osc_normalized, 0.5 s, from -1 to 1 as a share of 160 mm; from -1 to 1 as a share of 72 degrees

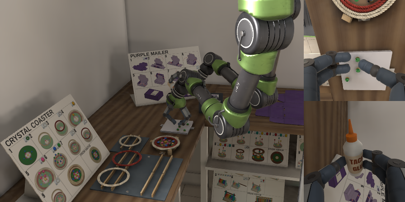R 579 -382 932, 90 38 -21, 18 12 98, 26, tips 0 -22 145, 12 21 146, -12 21 146. L 472 -146 829, -5 1 -100, 100 -6 -5, 12, tips 0 15 129, 12 -14 130, -12 -14 130. Base. Camera -30 1235 1546, 38 -84 -38, -92 -39 -5

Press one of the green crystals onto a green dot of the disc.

[0.000, 0.000, 0.000, 0.000, 0.000, 0.000, 0.82, 0.000, 0.000, 0.000, 0.000, -0.009, -0.006, 0.000, 0.002, 0.006, 0.026, -0.095, -0.148, 0.004, -0.005, 0.000, 0.80, 0.000, 0.000, 0.000, 0.000, 0.000, 0.000, 0.000, 0.000, 0.000, 0.000, 0.000, 0.000]
